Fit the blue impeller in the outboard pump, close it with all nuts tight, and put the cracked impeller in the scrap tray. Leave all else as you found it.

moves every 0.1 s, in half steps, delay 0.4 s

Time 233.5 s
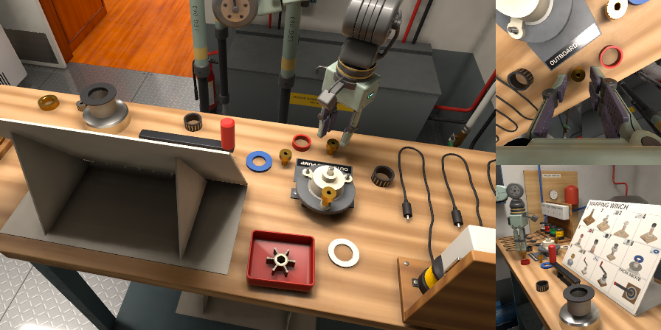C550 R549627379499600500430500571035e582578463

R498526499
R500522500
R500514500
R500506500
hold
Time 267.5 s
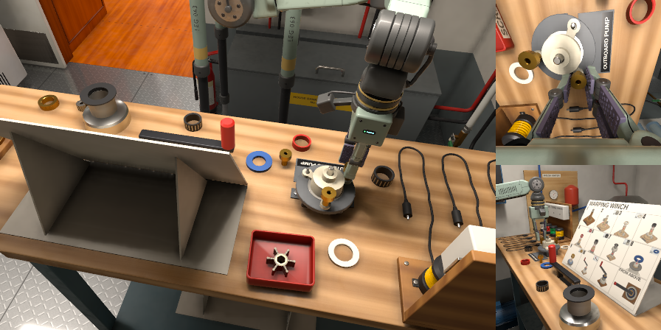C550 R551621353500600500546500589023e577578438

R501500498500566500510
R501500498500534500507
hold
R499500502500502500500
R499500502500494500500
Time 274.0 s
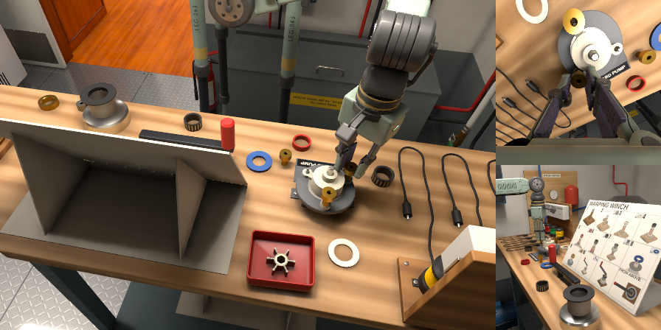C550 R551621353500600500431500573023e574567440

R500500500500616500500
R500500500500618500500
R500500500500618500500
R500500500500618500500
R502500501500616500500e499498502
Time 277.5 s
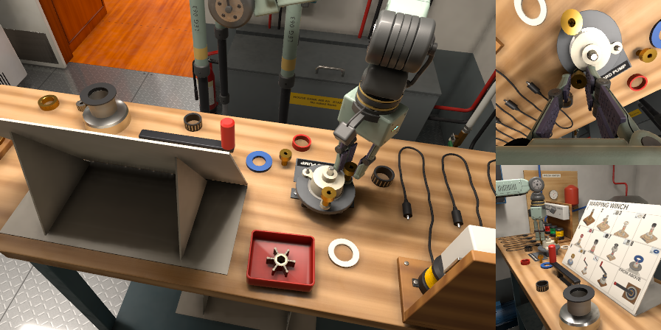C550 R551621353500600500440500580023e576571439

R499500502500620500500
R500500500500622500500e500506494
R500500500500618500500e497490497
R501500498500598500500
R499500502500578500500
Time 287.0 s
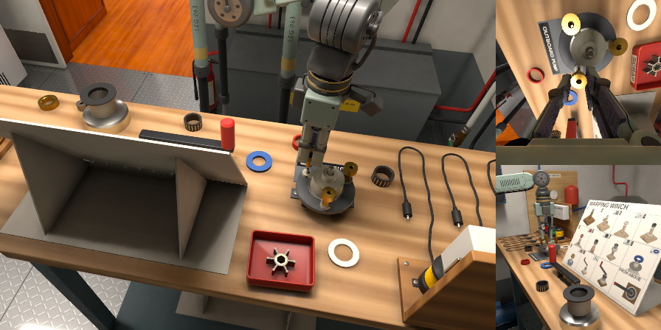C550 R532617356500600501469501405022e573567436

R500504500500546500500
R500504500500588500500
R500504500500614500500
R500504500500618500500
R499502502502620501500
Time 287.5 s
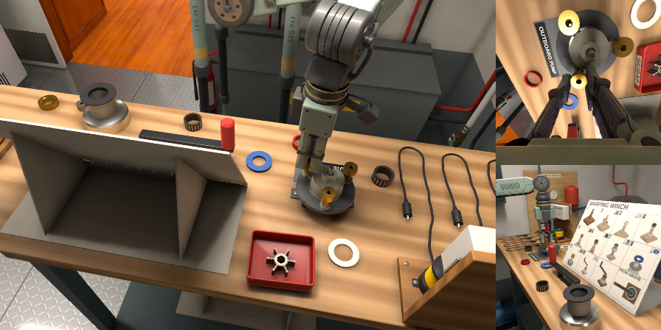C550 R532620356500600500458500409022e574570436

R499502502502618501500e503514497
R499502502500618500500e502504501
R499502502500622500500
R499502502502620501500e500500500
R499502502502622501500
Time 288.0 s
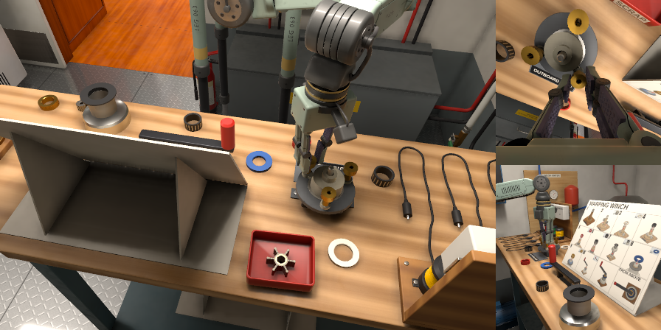C550 R532621356500600500401500486022e575576434

R499502502500620500500e500502500
R499502502500620500500e499492504
R499502502500620500500
R499502502501620498500e499496502
R499502502501622498500e499496502
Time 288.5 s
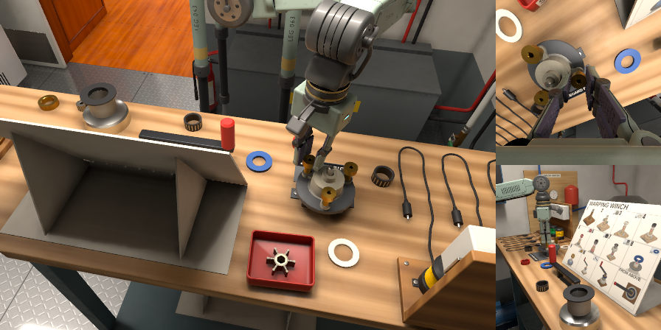C550 R532621356500600499438501579022e576578434

R499502502500620500500
R501500503500618500500e502504501
R501500503500614500500e499494502
R501500503500590500500
R501500503500564500510
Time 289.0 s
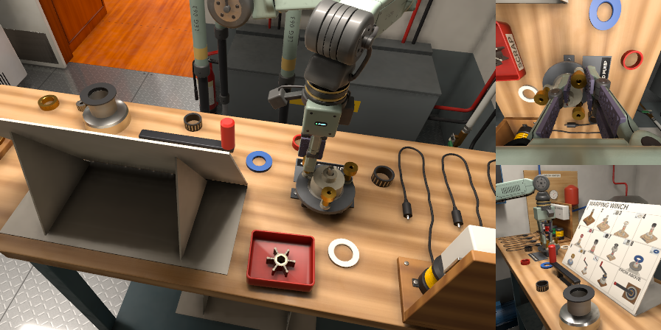C550 R532621356500600499537501593022e575577434

R501500503500534500508
hold
R500500500
R500500500500492500500
R500500500500456500500
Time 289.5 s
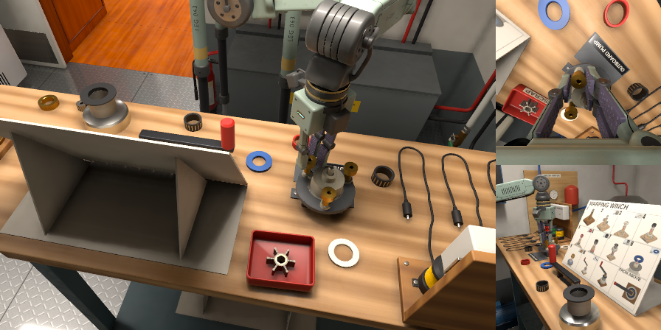C550 R532621356500600500587501549025e576578434

R500500500500418500500
R500500500500398500500
R500500500500392500500
R501500498500390500500
R500500500500390500500e489460509
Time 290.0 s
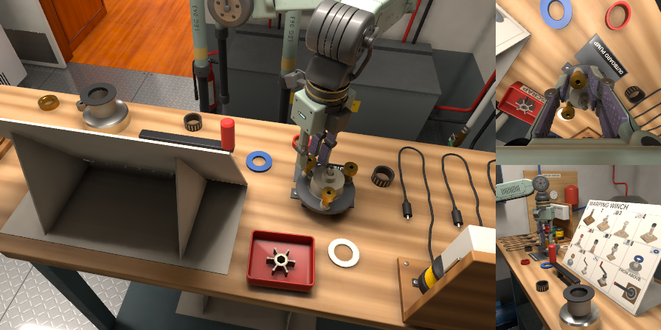C550 R532621356500600499578501563030e576577434

R500500500500392500500
R500498500500394500500e497494501
R501500498499392502500
R501502498499392502500e501504498
R500500500500390500500e500500500
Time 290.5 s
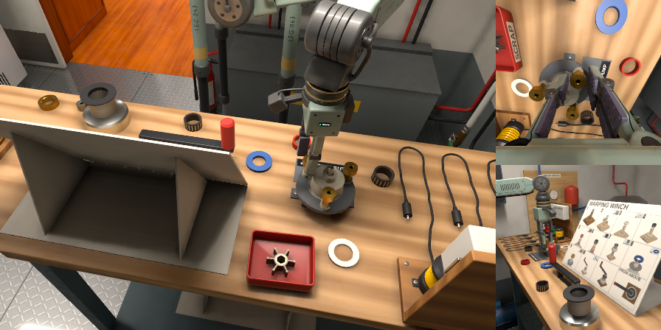C550 R532621356501600500485500599030e573567436

R497498501500392500500e501502498
R500500500500394500500e501504498
R500500500500390500500
R500500500500390500500e499500497
R500498500500392500500e501502498
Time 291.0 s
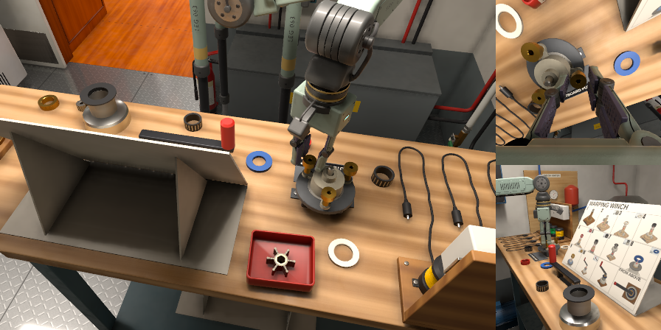C550 R532621356500600500411500546030e573568436

R500500500500394500500e501502498
R500500500500390500500e501504498
R500500500500392500500
R500500500500398500500e498496499
R500500500500426500500e504512495
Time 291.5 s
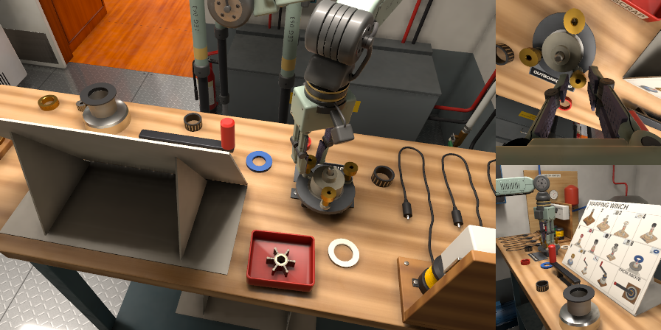C550 R532621356500600500412500453030e573567436

R500502500500456500470
R500502500500482500500
R500500500500496500500
R500500500500506500500
R501500498500520500500
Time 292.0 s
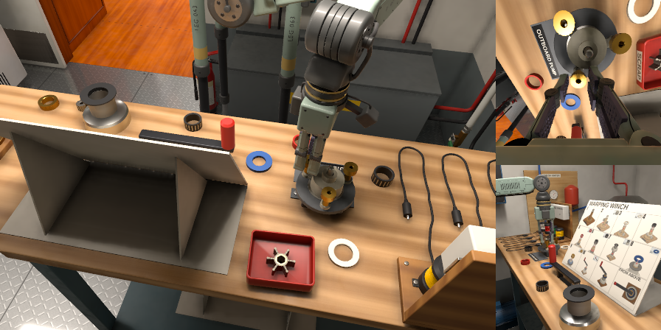C550 R532621356500600500466500406030e574569436

R500500500500556500500
R500500500500590500500
R500500500500612500500
R500500500500616500500
R500500500500616500500
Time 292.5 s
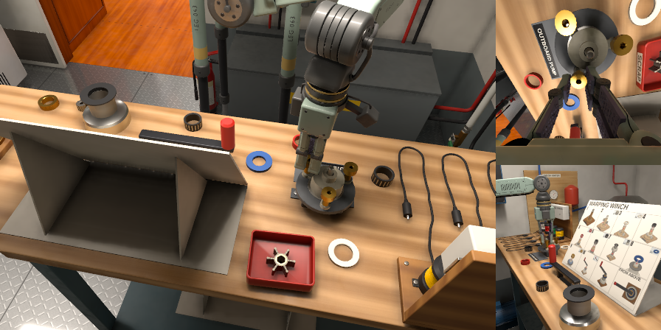C550 R532621356500600500453500412023e574570435

R498500499500616500500e501510496
R498500499500616500500
R500500500500618500500e501504498
R500500500502616501500e499490504
R500500500500616500500
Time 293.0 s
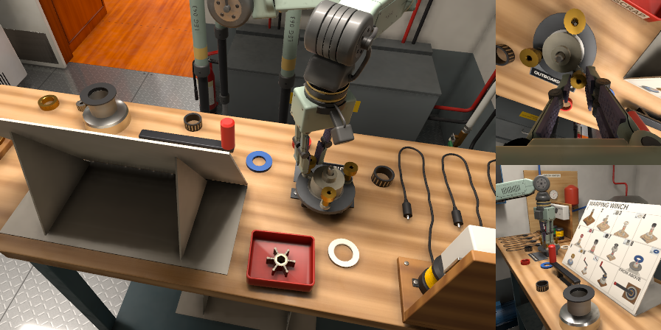C550 R532621356501600500400501491022e575576434

R498500499500616500500e501506498
R498500499500616500500e500500500
R500500500500616500500
R500500500500616500500e501510496
R500500500500618500500e499496502
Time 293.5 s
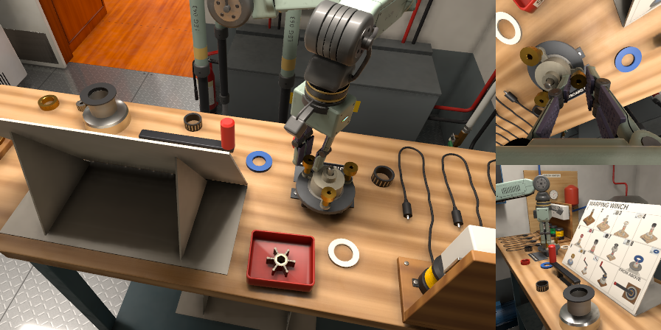C550 R532621356500600499433501574022e575576434

R500500500500618500500
R500500500500616500500e499494502
R500500500500612500500e499490504
R500500500500588500500
R500500500500564500510
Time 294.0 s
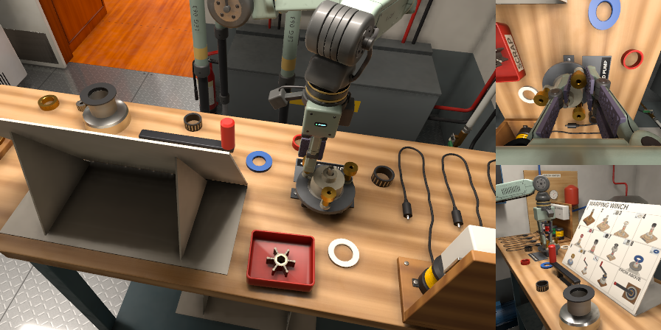C550 R532621356500600500537501593022e576577434

R500500500500534500508
hold
hold
hold
hold
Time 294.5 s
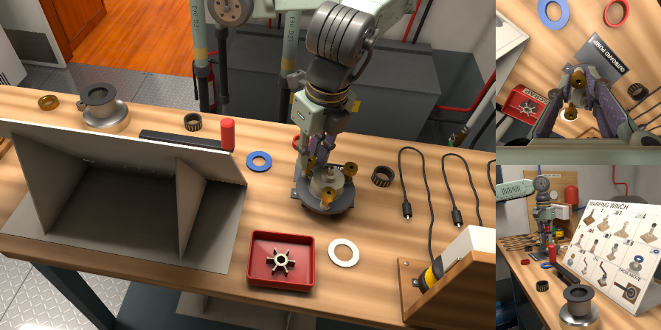C550 R532621356499600500588501548028e576578433

R500500500501458498500
R500500500501414498500
R500498500500392500500
R502500501500390500500
R502500501500392500500
R500500500500390500500
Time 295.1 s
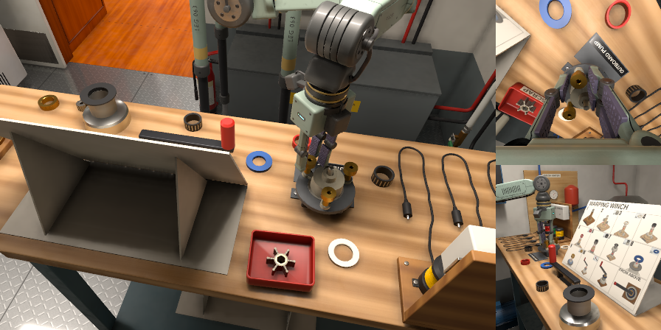C550 R532621356500600500572500569031e575575434

R498498499500392500500
R500500500500392500500e497492501
R500500500500392500500
R500500500500392500500e504510499
R500498500500392500500
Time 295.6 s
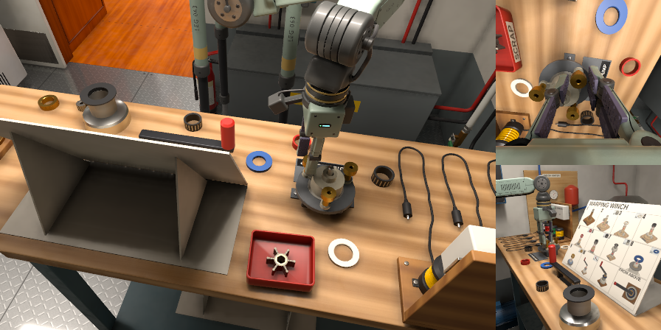C550 R532621356500600500485500599031e573567436

R500500500500392500500e499498502
R500500500500392500500e502504501
R499500502500392500500
R500500500500390500500e503508499
R500500500500392500500e500502500
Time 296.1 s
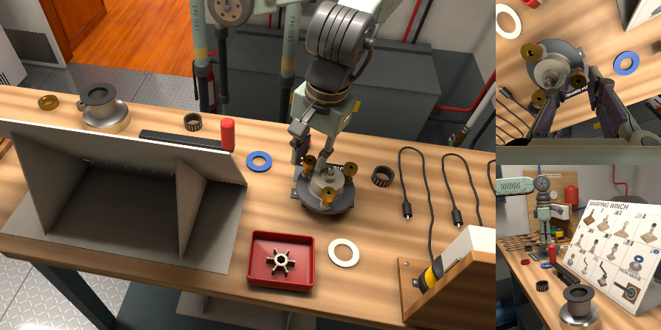C550 R532621356500600501410500544031e573567436

R498500499500392500500e499498502
R500498500500392500500e500500500
R500498500500392500500
R500500500500394500500e503510497
R500500500500424500500
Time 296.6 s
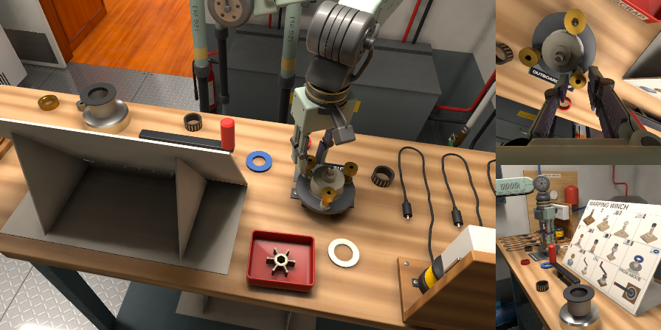C550 R532621356500600500412500453031e573567436

R500502500500458500470
R502500501500482500500e500500500
R500500500500496500500
R500500500500506500500
R500500500500520500500
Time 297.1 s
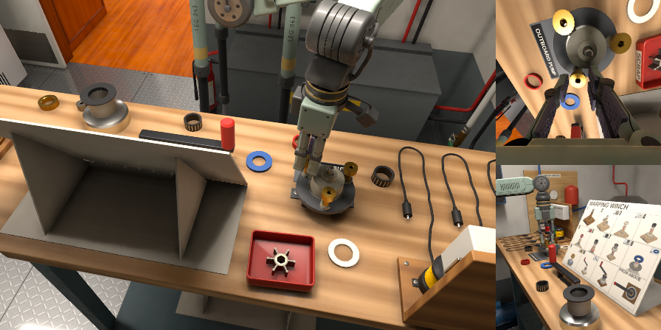C550 R532621356499600500464500407031e574568436

R500500500500554500500
R500500500500590500500
R500500500500612500500
R500500500500616500500
R500502500500614500500
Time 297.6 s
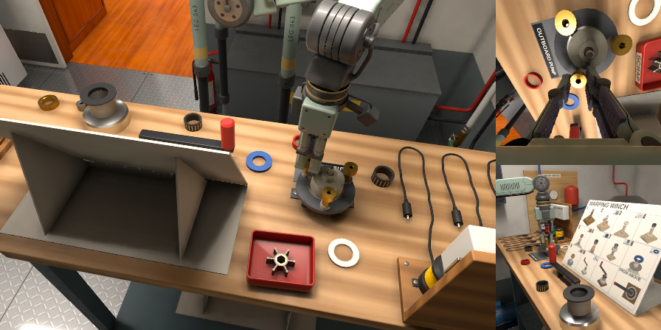C550 R532621356500600500453500412023e574570436

R500502500500614500500e501508496
R500502500500616500500
R500502500500616500500e501510496
R500502500500614500500e498496499
R500502500500618500500
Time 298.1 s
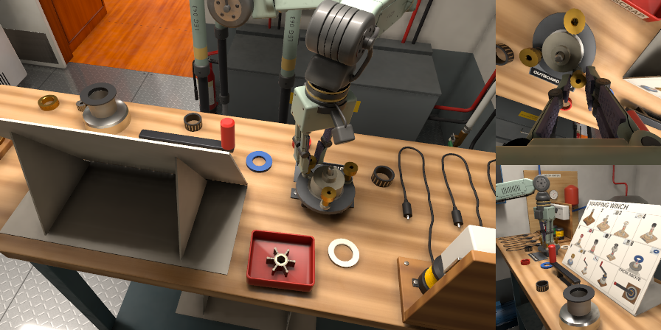C550 R532621356500600500400500491023e575576434

R500502500500616500500e500500500
R500502500500616500500e497492501
R500502500500614500500
R500502500500614500500e501510496
R500502500500616500500e499496502
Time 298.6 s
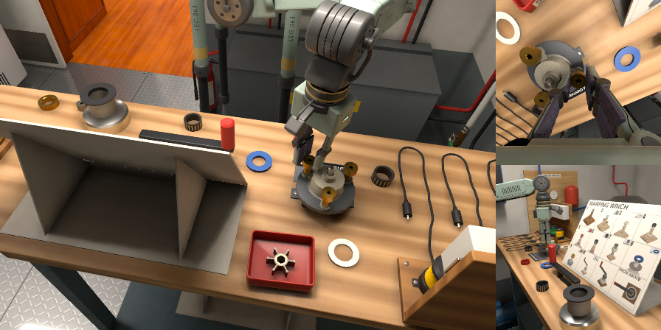C550 R532621356500600500433500574023e575577433

R500502500500616500500
R500502500500618500500e499494502
R500502500500612500500e499494502
R500502500500592500500
R500502500500566500510
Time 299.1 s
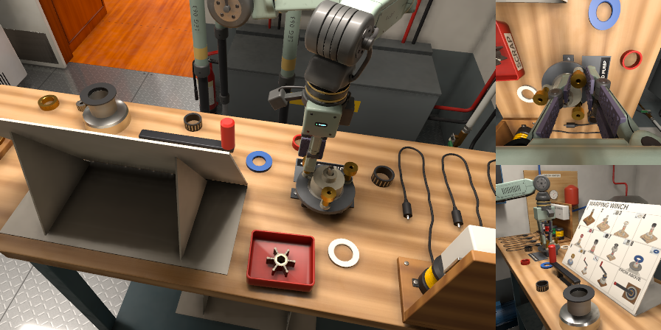C550 R532621356500600500537500593023e575577433

R500502500500534500507
hold
hold
R500498500500492500500
R500498500500458500500
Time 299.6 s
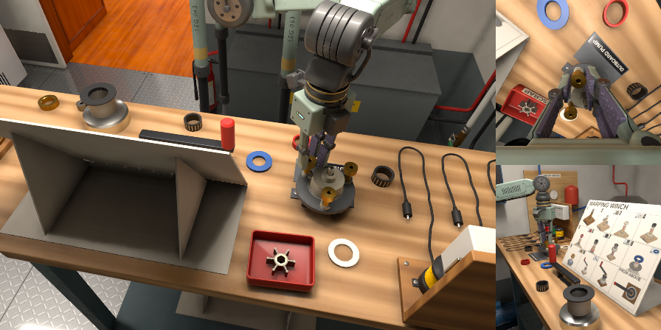C550 R532621356500600500588500548027e576578433

R500500500500418500500
R500500500500396500500
R500500500500392500500e493464510
R500498500500392500500
R500500500500390500500
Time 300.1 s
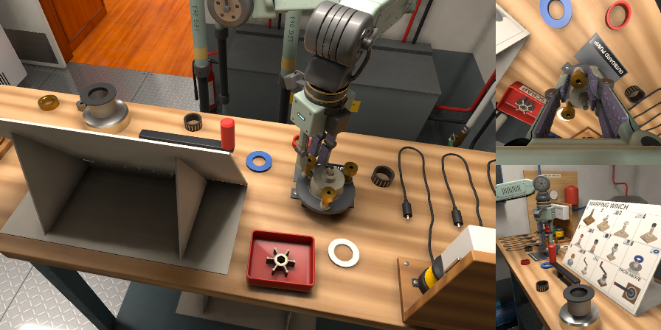C550 R532621356501600500571500570030e575576434

R500500500500392500500
R500500500500392500500e499496504
R500500500500392500500
R500502500500390500500e504512499
R500498500498392499500e502502501
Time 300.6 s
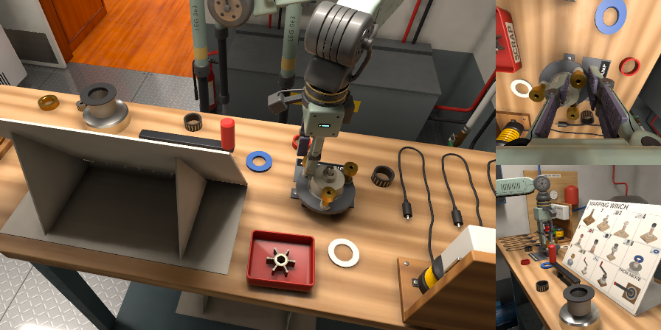C550 R532621356500600501484499599030e573567436

R500500500500392500500e501498503
R500500500500392500500e500500500
R500500500500392500500
R500500500500392500500e503508499
R500498500500392500500e502504501
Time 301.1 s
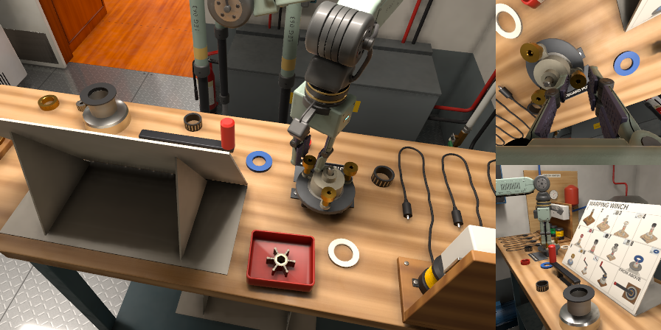C550 R532621356500600500410500544030e573567436

R498502499500390500500e500500500
R500500500500392500500e500500500
R500500500500392500500
R500500500500398500500e503508499
R500500500500426500500e505514497
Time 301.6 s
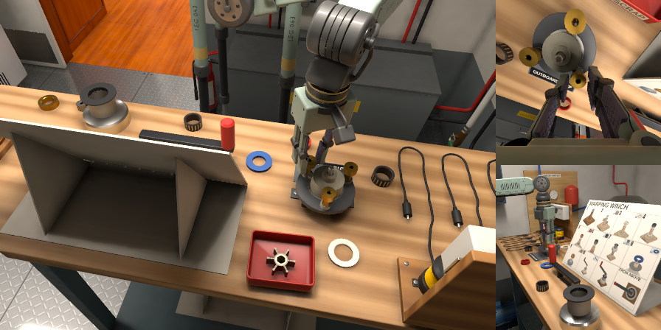C550 R532621356500600500412500452030e573567436

R500500500500454500500
R502500501500480500500
hold
hold
hold
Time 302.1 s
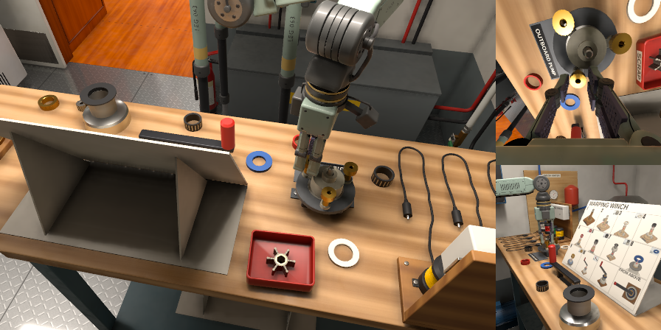C550 R532621356500600500467500406030e574568436

R500500500500502500470
R500500500501504498500
R500500500501508498500
R498500499500518500500
R500500500500554500500
R501500498500590500500
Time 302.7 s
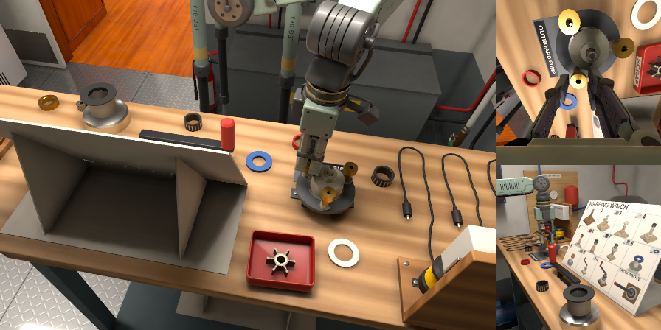C550 R532621356500600500468500405026e574568436

R501500498500612500500
R501500498500616500500
R500500500500618500500
R500500500500616500500e504520495
R498500499500618500500e501506498
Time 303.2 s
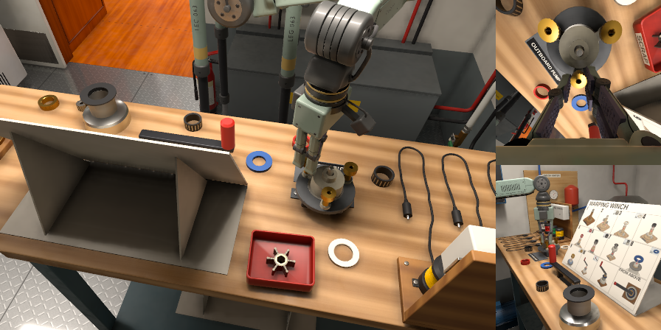C550 R532621356500600500423500436022e575573435

R498500499500618500500
R498500499500616500500e497490501
R498500499500614500500
R500500500500616500500
R500500500500616500500e500500500
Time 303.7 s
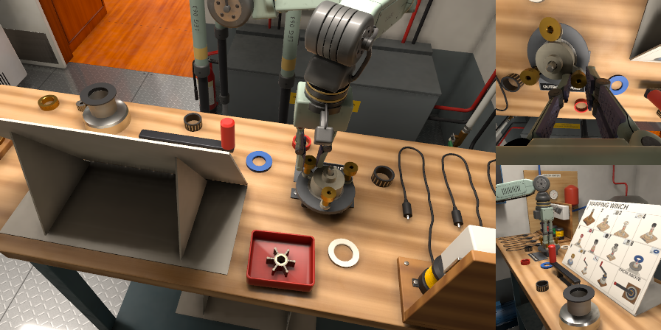C550 R532621356500600500406500533022e576577433

R498500499500616500500e499490504
R498500499500616500500
R498500499500618500500e500500500
R500500500500618500500e500500500
R500500500500616500500e500500500
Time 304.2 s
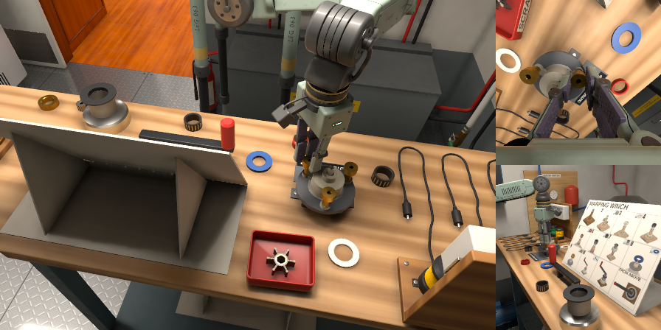C550 R532621356500600500477500597022e575576434

R500500500500610500500e497490501
R500500500500590500500
R500500500500564500510
R500500500500532500508
R500500500500512500500
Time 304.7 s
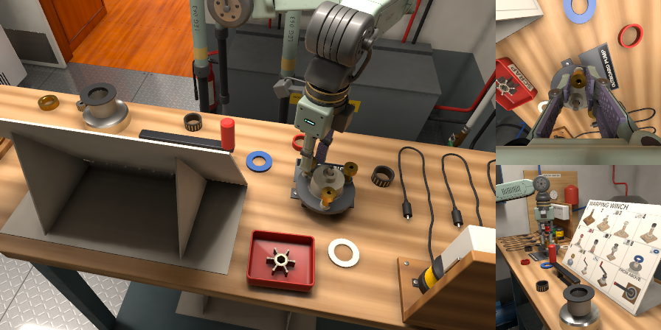C550 R532621356500600500570500571022e575577434

hold
R500500500500492500500
R500500500500458500500
R500500500500418500500
R500500500500396500500
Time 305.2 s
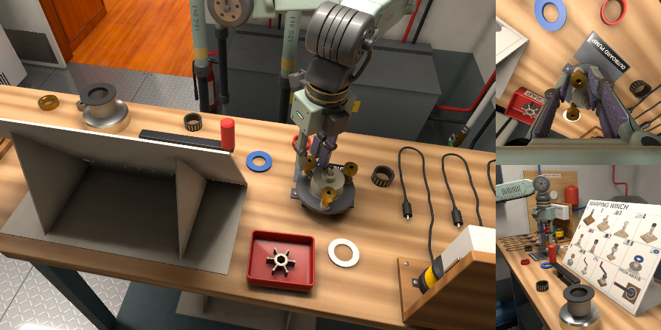C550 R532621356500600500588500547031e576577433

R500500500500390500500
R500500500500392500500e490460511
R500500500500392500500
R500500500500392500500e494482504
R500500500500390500500e500500500
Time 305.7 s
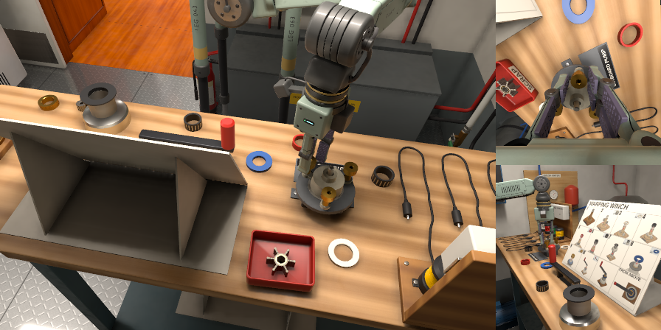C550 R532621356500600500549500587030e575574434

R500500500500392500500e500500500
R500498500500392500500e503506499
R500500500500390500500
R500500500500392500500e500500500
R500500500500392500500e500502500
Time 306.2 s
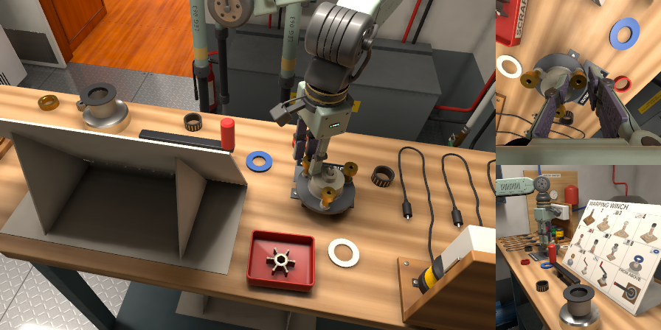C550 R532621356500600500458500591030e573568436

R500500500500390500500
R501500498500390500500e500500500
R500498500500390500500e500500500
R498502499500392500500e503506499
R500500500500390500500e501502498
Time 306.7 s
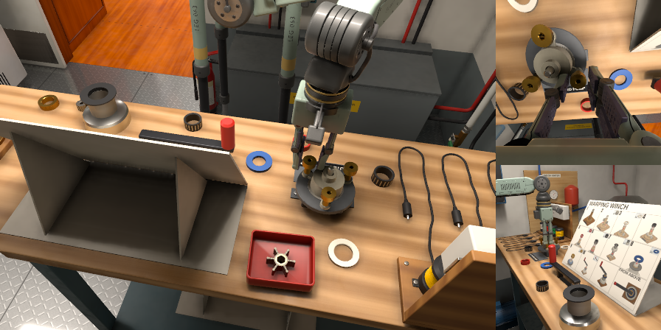C550 R532621356500600500402500518030e573568436

R500500500500392500500
R500500500500396500500e502504501
R500500500500424500500e503512497
R500502500500456500470
hold
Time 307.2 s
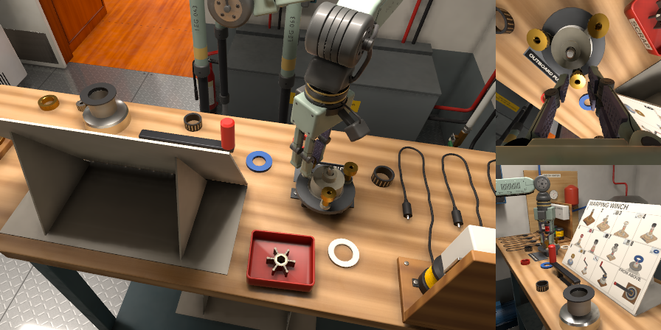C550 R532621356500600500436500423030e573567436

hold
R499498497500508500500
R499498497500520500500
R499498497500556500500
R499498497497592501500
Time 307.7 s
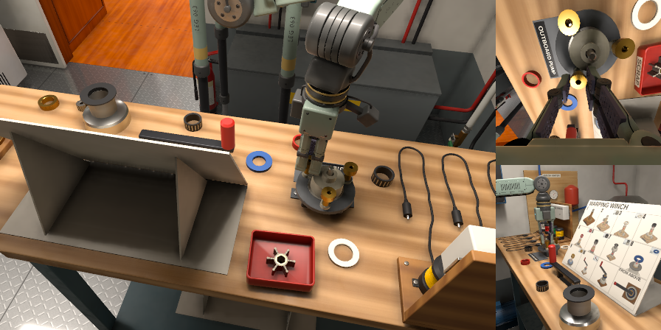C550 R532621356500600500468500405023e573568436

R499498497497612501500
R499498497499618502500
R499498497499618502500
R499498497499618502500e504518495
R499498497499620502500e501504498
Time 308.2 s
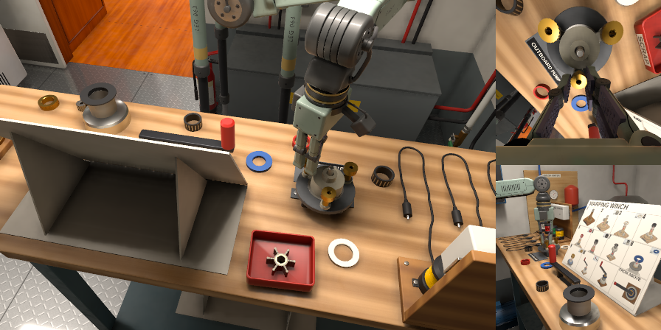C550 R532621356500600500430501428022e574571435

R499498497499618502500
R499498497499618502500e501504498
R498498499499620502500e499496502
R498498499499620502500
R498498499500620500500e500502500
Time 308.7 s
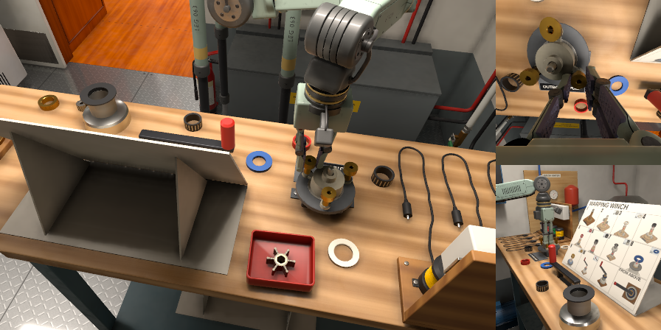C550 R532621356501600500405500531022e575577433

R498500499500614500500e498494499
R498500499500616500500
R500500500500618500500e499496502
R500500500500618500500e499496502
R500500500500614500500
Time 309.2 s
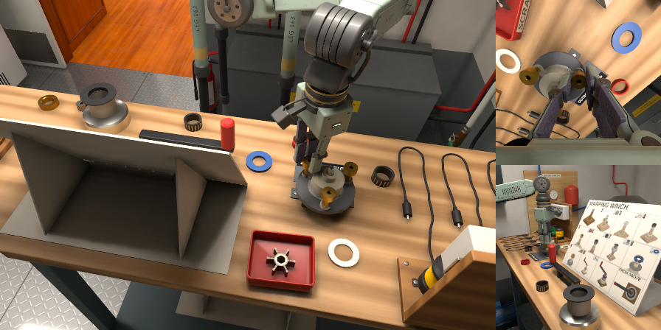C550 R532621356500600500477500597022e575577433

R501500498500610500500e500498500
R501500498500592500500e497490501
R501500498500564500510
R501500498500534500508
hold
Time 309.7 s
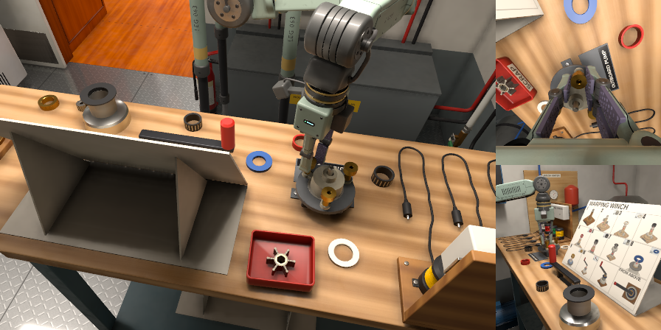C550 R532621356500600500571500571022e576577433

hold
hold
hold
R500500500500458500500
R500498500500416500500
